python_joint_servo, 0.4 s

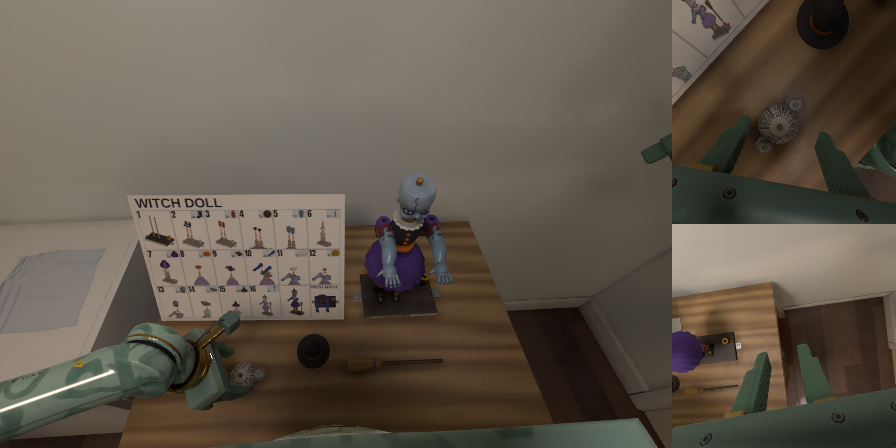R joints 94 89 -73 109 123 -105 -132, 423 -476 423, 33 3 -94, 8 -100 0, 29. L joints 21 56 -68 128 55 -77 -151, 257 179 75, 12 -24 -96, -88 -47 1, 68. Torso joints 392. Base. Head -3 52. Camera 123 -4 682, 61 -4 -79, -6 -100 0
right.servo_j([1.637, 1.548, -1.272, 1.898, 2.147, -1.828, -2.295])
right.gripper.move(0.029)
left.servo_j([0.365, 0.977, -1.182, 2.238, 0.956, -1.338, -2.634])
left.gripper.move(0.068)
torso.move(0.392)
base.move(0.000, 0.000, 0.000)
head.move(-0.057, 0.908)

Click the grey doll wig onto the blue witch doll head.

right.servo_j([1.638, 1.546, -1.273, 1.899, 2.146, -1.829, -2.290])
left.servo_j([0.359, 0.961, -1.193, 2.185, 0.936, -1.292, -2.686])
